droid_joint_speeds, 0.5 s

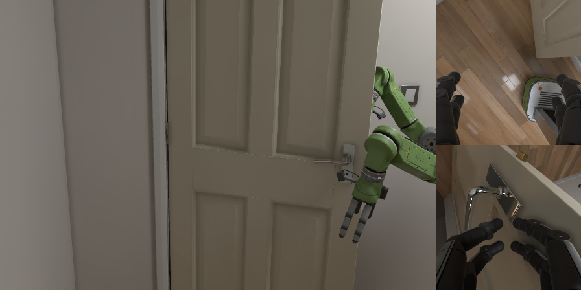R joints -15 19 44 83 156 151 32, 538 75 1110, 19 64 -74, -64 65 41, 13, tips 18 -15 147, 18 14 146, -18 10 145, -18 -14 147. L joints 63 -20 96 41 76 -150 102, 322 538 970, 22 -6 -97, 11 -99 9, 126, tips 18 74 147, 18 -74 147, -18 -74 147, -18 74 147. Torso joints 687. Camera -82 1761 1542, 56 -78 -27, -81 -59 1

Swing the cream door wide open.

[-0.46, 0.26, -0.23, -0.05, 0.03, -0.47, 0.53, 0.90, 0.000, 0.000, 0.000, 0.000, 0.000, 0.000, 0.000, 0.006, 0.002, 0.000, 0.000, 0.000, 0.00, -0.01, 0.01, 0.01, 0.00, 0.00, 0.00, 0.00, 0.000, 0.000, 0.000, 0.000, 0.000, 0.000, 0.000, 0.000, 0.000, 0.000, 0.000, 0.000, 0.000]
